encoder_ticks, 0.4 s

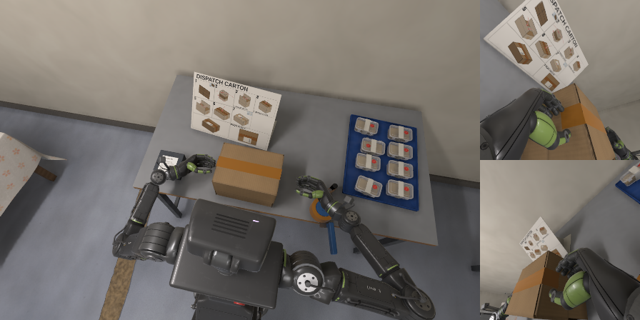R joints 123 100 -148 129 165 -14 -2, 368 -202 1000, 6 99 -11, 96 -9 -26, 35, tips 15 22 124, 21 72 125, 4 72 125, -12 73 122, -28 75 109. L joints -9 39 5 116 106 -50 39, 399 172 957, -5 -100 1, -97 5 26, 37, tips 15 -21 124, 21 -72 125, 5 -73 125, -13 -73 122, -28 -75 109. Torso joints 402. Base. Camera -28 -45 1977, 42 9 -90, 19 -98 0
3442,3183,366,3520,3927,1890,2029,35,15,22,124,21,72,125,4,72,125,-12,73,122,-28,75,109,1941,2490,2109,3363,3258,1484,2487,37,15,-21,124,21,-72,125,5,-73,125,-13,-73,122,-28,-75,109,402,0,0,2048

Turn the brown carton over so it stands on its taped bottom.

3441,3183,366,3520,3926,1889,2030,35,15,22,125,21,72,125,4,73,125,-12,73,122,-27,75,109,1959,2469,2057,3378,3196,1515,2516,37,15,-21,124,21,-72,125,4,-73,125,-13,-73,122,-28,-75,109,402,0,0,2048
